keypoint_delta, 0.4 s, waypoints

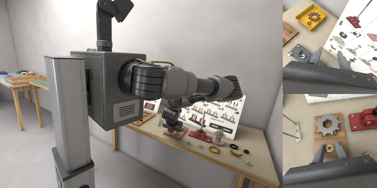R 230 460 790, 29 79 54, 88 0 -47, 36. L -168 331 1302, 9 79 61, 99 0 -15, 50. Base. Camera 488, 1 27 96, 100 -5 0

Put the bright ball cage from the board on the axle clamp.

R499501500519500490480500511 L499501501 B500500500
